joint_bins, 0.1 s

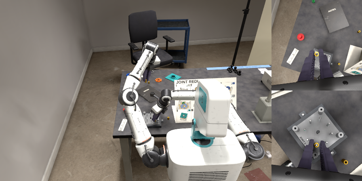R joints 113 -10 -93 75 101 -74 42, 441 191 51, 24 24 -94, 69 -72 0, 18. L joints 147 22 -115 56 117 -107 51, 517 243 331, 32 14 -94, 40 -92 0, 12. Torso joints 209. Base. Camera -546 270 990, 82 3 -57, 0 -100 -6

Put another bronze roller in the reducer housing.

130 129 130 128 130 126 127 55 128 129 128 129 128 128 129 0 128 128 128 128
